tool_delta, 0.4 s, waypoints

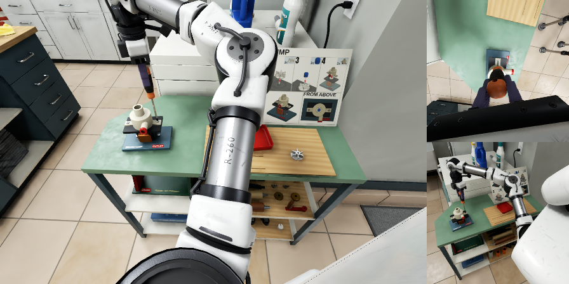R -207 322 548, -1 100 -2, 37 -1 -93, 31. Base. Head -24 48. Camera 591, 0 74 67, 100 0 0

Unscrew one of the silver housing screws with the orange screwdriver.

R501504503500500413491 B500500500
